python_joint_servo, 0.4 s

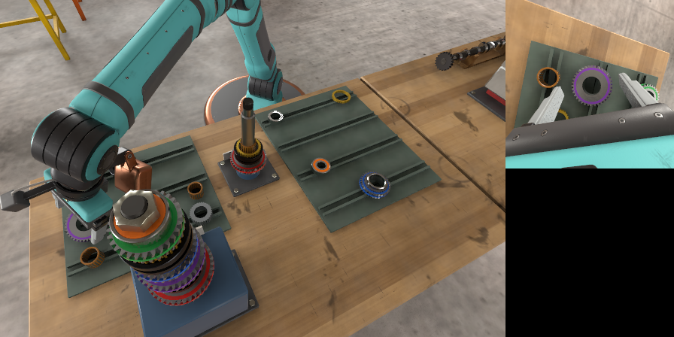R joints 41 26 71 -22 69 -160, 689 -660 62, -5 -43 -90, -82 -49 28, 93. Camera 1014 -424 559, -54 21 -82, 34 94 1
arm.servo_j([0.724, 0.452, 1.237, -0.388, 1.212, -2.790])
arm.gripper.move(0.093)

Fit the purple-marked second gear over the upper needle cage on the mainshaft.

arm.servo_j([0.732, 0.442, 1.311, -0.396, 1.147, -2.776])
